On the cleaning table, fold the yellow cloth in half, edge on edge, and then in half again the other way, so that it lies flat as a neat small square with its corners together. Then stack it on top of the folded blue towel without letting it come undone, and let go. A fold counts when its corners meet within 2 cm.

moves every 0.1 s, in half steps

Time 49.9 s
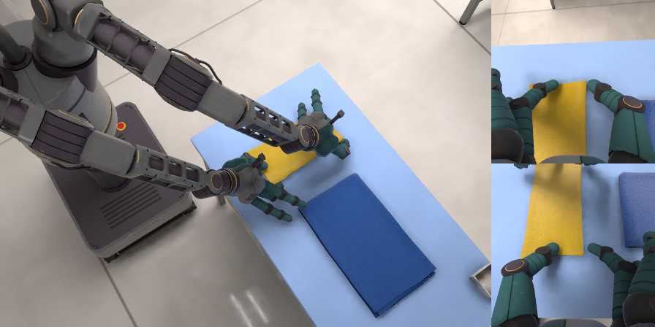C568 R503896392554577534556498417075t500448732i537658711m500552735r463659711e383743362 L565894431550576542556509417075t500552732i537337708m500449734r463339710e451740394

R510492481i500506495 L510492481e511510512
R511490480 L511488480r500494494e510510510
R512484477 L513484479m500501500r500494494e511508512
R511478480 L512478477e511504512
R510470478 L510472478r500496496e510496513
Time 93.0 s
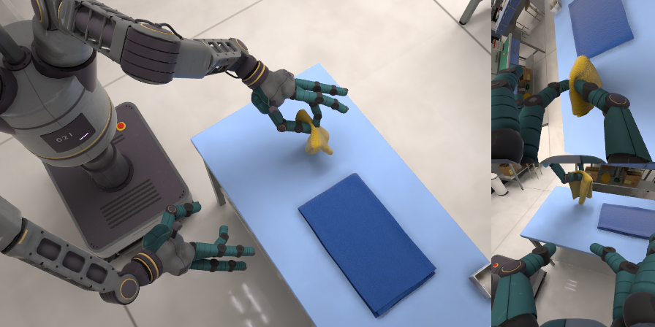C568 R456847339555554563575500434081t500444732i537664706m500553735r463664706e340717323 L540850418570562464428561467004t500518731i537376732m500486734r463359725e439709393

L587490439503494494500
L586490437503494494500
L586490437501494495500
L586490437501492495500
L587490439
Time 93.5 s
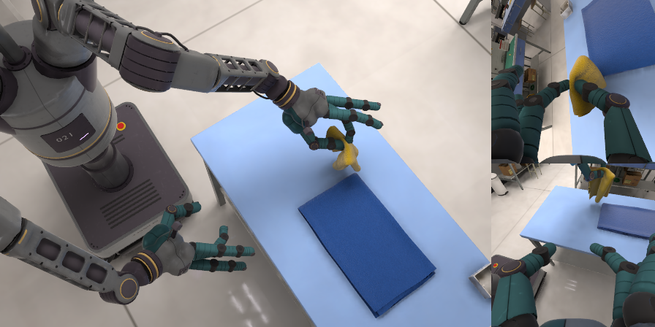C568 R456847339555555563575500434081t500444732i537664706m500553735r463664706e340717323 L564849402573561469432564465004t500518730i537376732m500486734r463359725e438712390

L586492437502494496500
L587492439501494495500e516540496
L586490437501494495500e518540499
L585490440501494495500e522546501
L583492436501494495500e525552504
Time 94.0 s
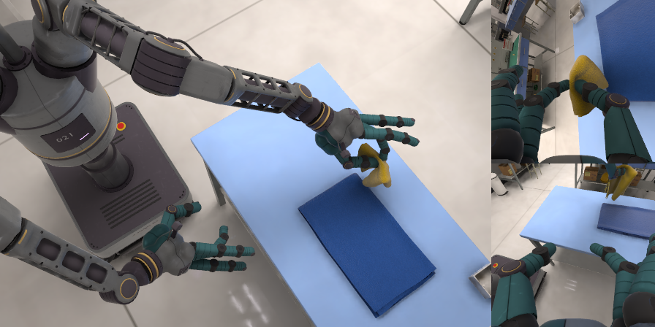C568 R456847339555555563575500434081t500444732i537664706m500553735r463664706e340717323 L589847385575560473434565463004t500518730i537376732m500486734r463359725e443719392

L584492438501494495500
L580492438500496493500
L560496443
L532502447500498496500
L495508455499498494500
